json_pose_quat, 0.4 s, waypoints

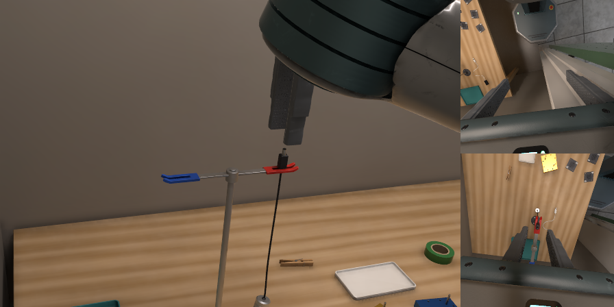R 359 -666 414, 0 0 -100, -7 100 0, 42. L 361 -34 588, 0 0 -100, 0 100 0, 128. Camera 648 -20 715, -28 -85 -44, -96 27 9
{"right": {"position": [0.359, -0.666, 0.414], "rotation": [0.000, 0.035, -0.999, 0.001], "gripper": 0.042}, "left": {"position": [0.361, -0.034, 0.588], "rotation": [0.001, 0.000, -1.000, -0.001], "gripper": 0.128}}

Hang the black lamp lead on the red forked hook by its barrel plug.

{"right": {"position": [0.358, -0.666, 0.488], "rotation": [0.000, 0.035, -0.999, 0.000]}, "left": {"position": [0.360, -0.033, 0.588], "rotation": [0.000, 0.000, -1.000, 0.000]}}
